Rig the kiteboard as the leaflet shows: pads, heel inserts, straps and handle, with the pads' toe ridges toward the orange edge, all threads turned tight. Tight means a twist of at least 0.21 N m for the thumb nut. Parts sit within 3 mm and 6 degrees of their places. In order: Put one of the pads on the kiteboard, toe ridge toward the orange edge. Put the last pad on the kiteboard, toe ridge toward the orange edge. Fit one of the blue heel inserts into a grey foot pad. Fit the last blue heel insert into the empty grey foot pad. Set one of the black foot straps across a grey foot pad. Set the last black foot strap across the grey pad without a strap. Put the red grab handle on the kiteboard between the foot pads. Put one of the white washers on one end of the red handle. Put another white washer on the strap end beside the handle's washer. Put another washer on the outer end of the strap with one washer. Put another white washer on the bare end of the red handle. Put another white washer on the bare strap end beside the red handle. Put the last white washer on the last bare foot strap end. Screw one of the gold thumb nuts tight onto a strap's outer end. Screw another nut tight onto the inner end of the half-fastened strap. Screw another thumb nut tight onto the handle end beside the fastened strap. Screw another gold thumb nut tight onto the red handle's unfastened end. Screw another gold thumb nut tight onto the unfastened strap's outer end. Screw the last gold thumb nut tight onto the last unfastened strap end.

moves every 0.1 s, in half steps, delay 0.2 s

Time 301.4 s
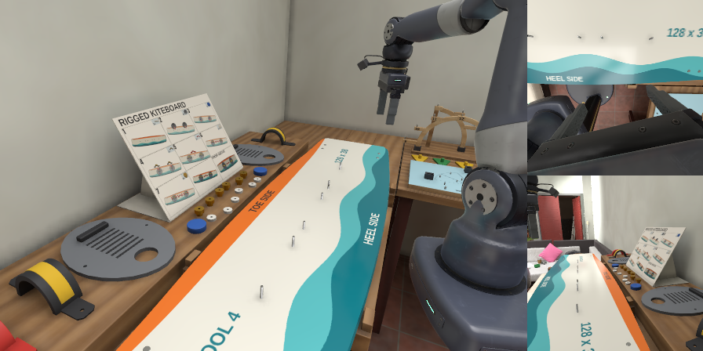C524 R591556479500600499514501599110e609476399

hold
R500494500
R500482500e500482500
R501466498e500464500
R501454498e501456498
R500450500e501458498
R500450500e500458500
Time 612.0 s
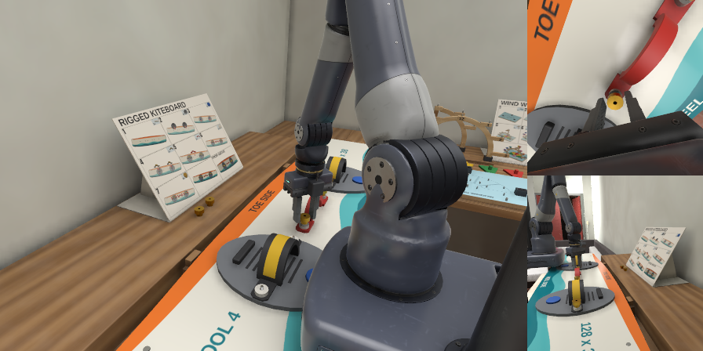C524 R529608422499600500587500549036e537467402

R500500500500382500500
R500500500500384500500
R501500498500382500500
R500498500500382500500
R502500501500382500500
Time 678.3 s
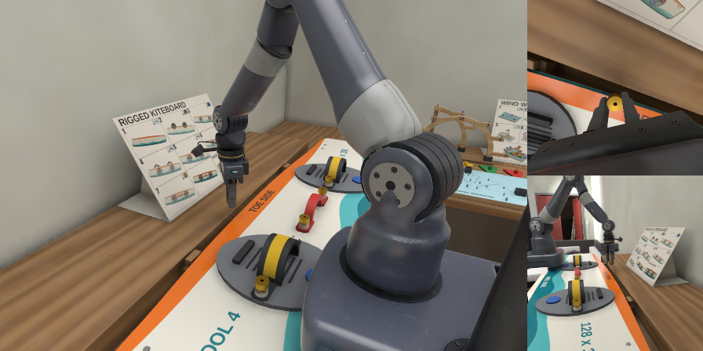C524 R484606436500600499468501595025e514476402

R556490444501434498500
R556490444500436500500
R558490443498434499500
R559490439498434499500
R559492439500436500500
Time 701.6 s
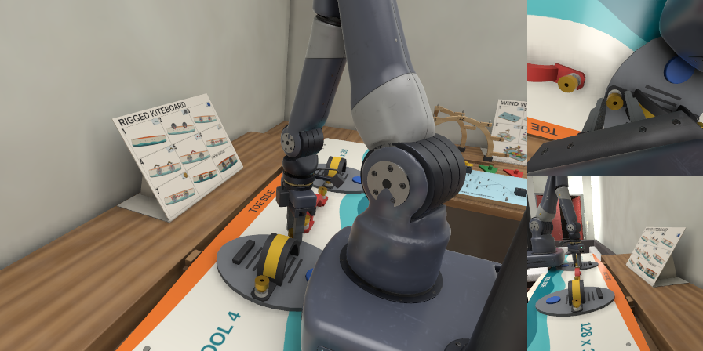C524 R520607404500600499531499405036e528465392

R500500500500388500500
R500500500500386500500
R502500501500388500500
R502500501500386500500
R500500500500386500500
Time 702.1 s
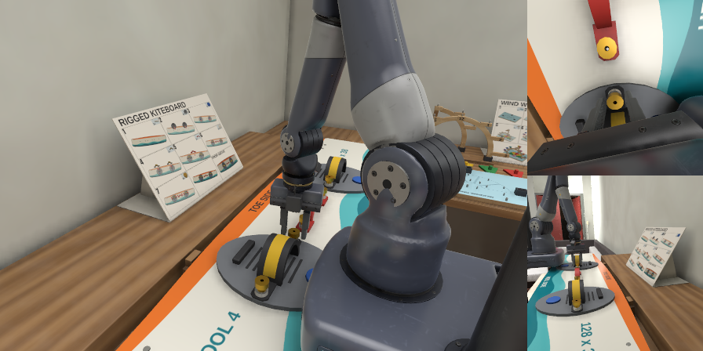C524 R520607404500600499600500491036e528465392

R500498500500384500500
R500498500500384500500
R500500500500388500500
R500500500500386500500
R502500501500384500500
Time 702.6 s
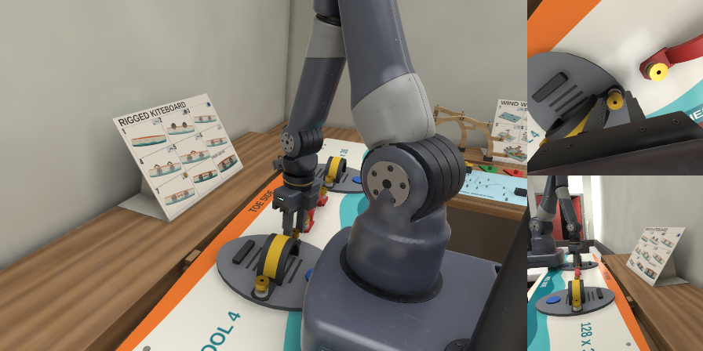C524 R520607404500600499555500583036e528465392

R502500501500388500500
R501500498500388500500
R501500498502386501500
R500500500502384501494
R500498500500386500500
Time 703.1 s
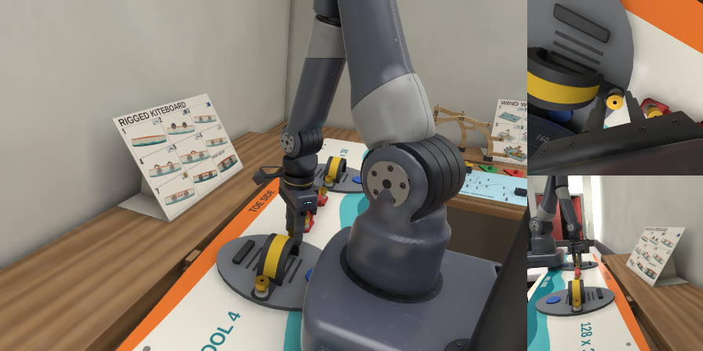C524 R520607404500600499463501593036e528465392

R500498500500394500500
R502500501500432500500
hold
hold
hold
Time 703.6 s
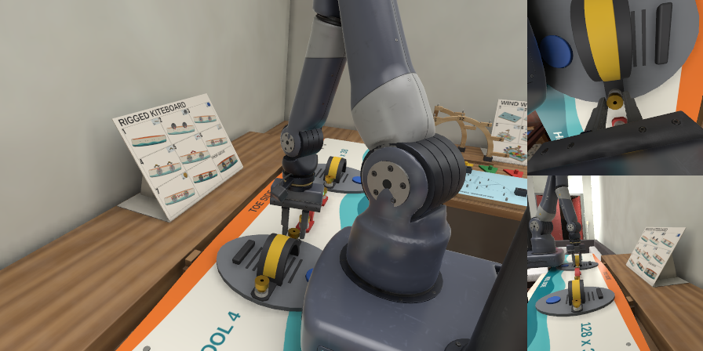C524 R520607404500600500403500525030e528465392

hold
hold
R500500500500550500485
R500500500500598500500
R500500500500616500500
R500498500500620500500
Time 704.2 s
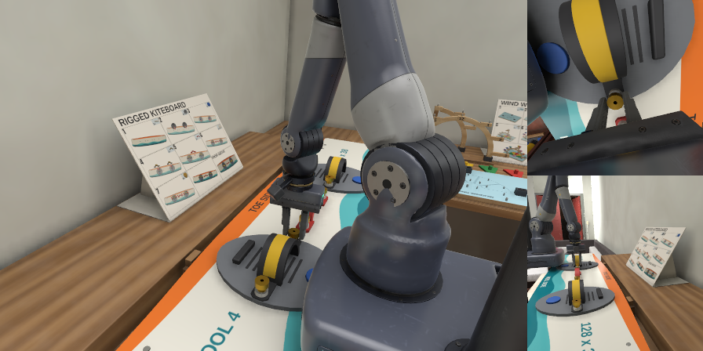C524 R520607404500600500418500557026e528465392

R500500500500620500500
R500500500500618500500
R500500500500618500500
R502500501500620500500
R502500501500618500500
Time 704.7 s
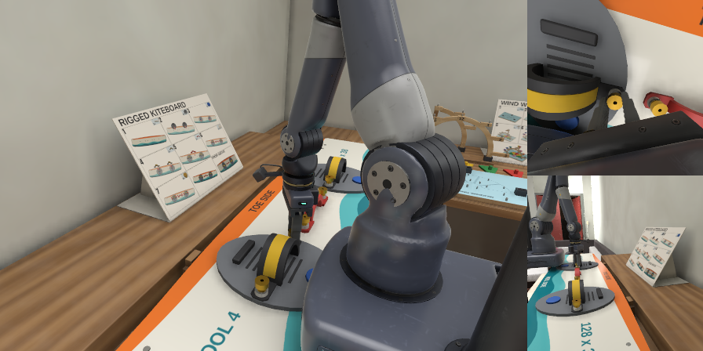C524 R520607404500600500515500599025e528465392

R500500500500618500500
R500500500500620500500
R500500500500614500500
R500500500500598500500
R500500500500580500500
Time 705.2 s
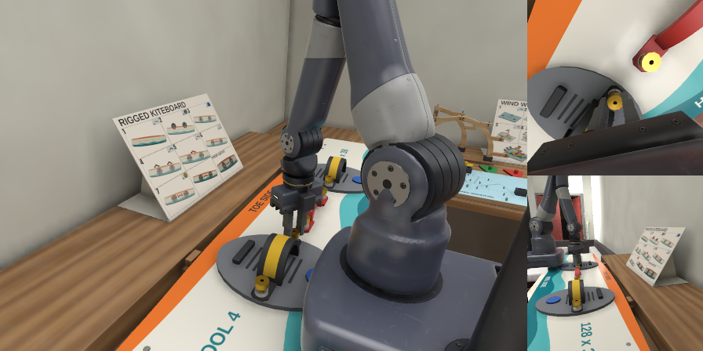C524 R520607404500600500591500542025e528465393

R500500500500568500500
R500498500500564500500
R500498500500564500500
R500498500500564500500
R500498500500566500500
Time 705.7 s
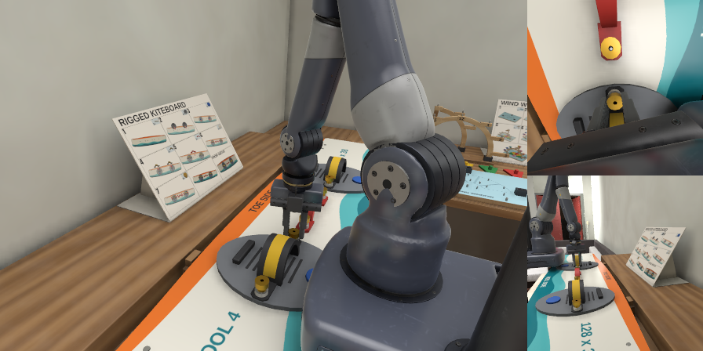C524 R520607404500600499596499471025e528465393

R500498500500566500500
R500498500500566500500
R500498500500562500500
R500498500500548500500
R500498500500532500500
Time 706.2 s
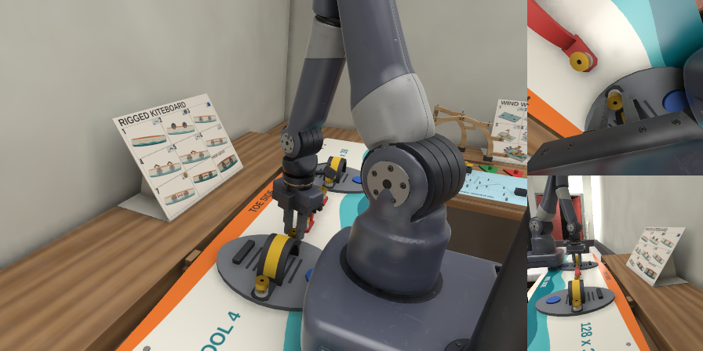C524 R520607404500600499563499422025e528465393

R500498500500524500500
R500500500500496500500
hold
hold
hold
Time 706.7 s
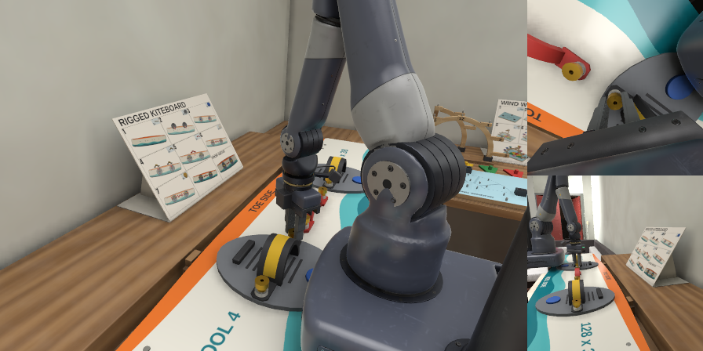C524 R520607404500600499548499412025e528465393

hold
R500500500500510500500
R500502500500520500500
R500502500500518500500
hold
hold
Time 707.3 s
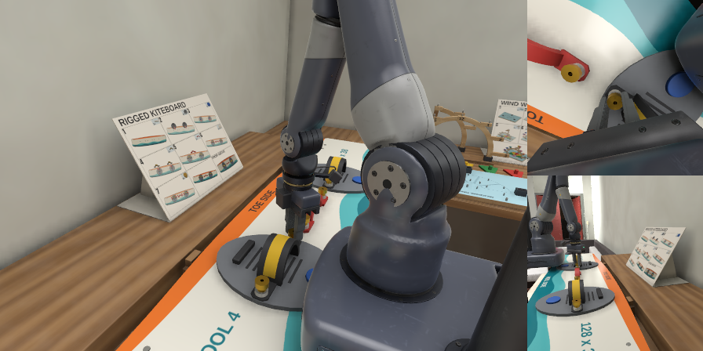C524 R520607404500600499541499409025e528465393

R500500500500500500500
hold
hold
hold
R500500500500500500513
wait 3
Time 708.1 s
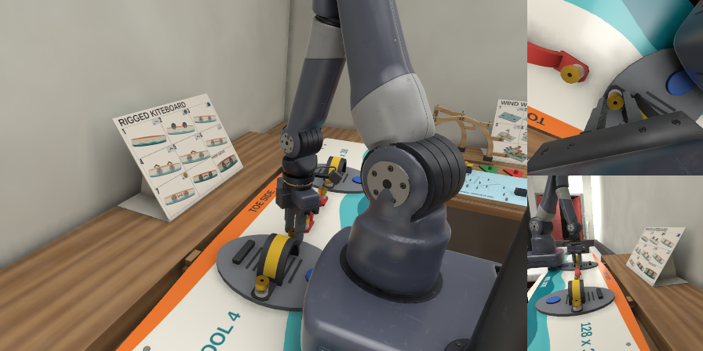C524 R520607404500600499541499409036e528465393

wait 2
R502482501500502500522
R502464501
R501444498500502500500
R501428498
R500420500
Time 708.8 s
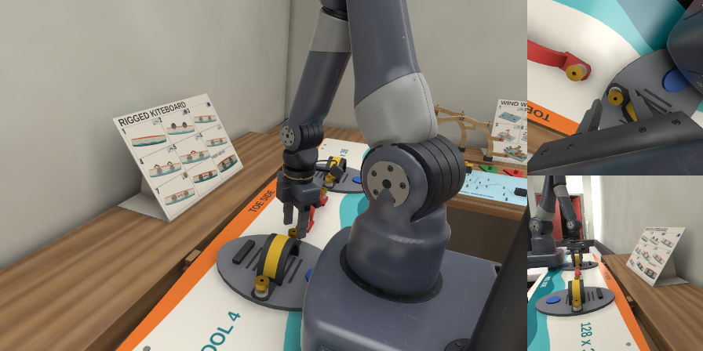C524 R520602404500600499540499408055e531463389

R500420500
R500426500
R502436501
R502450501
R500468500
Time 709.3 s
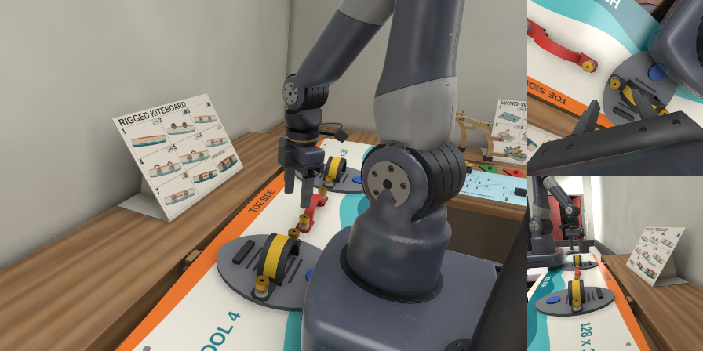C524 R520580404500600500540500408060e549454362

R499484502
hold
R500500500
hold
hold
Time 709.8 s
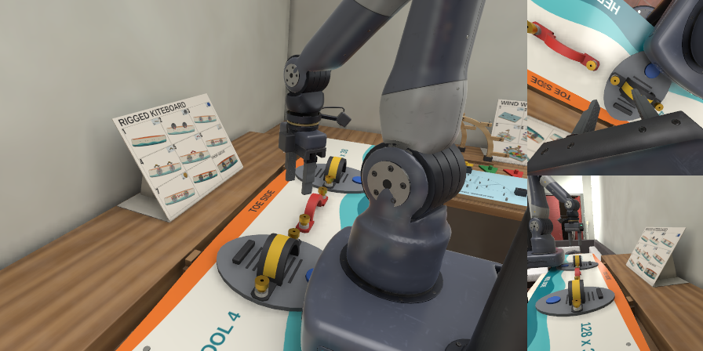C524 R520575404500600499539499408060e552454358

hold
hold
hold
hold
hold
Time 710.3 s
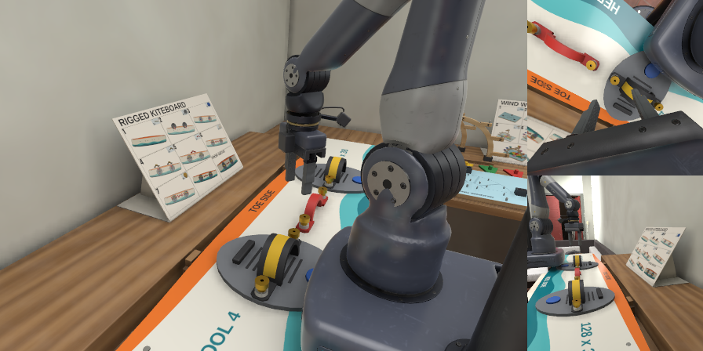C524 R520575404500600499540499408060e552454358

done
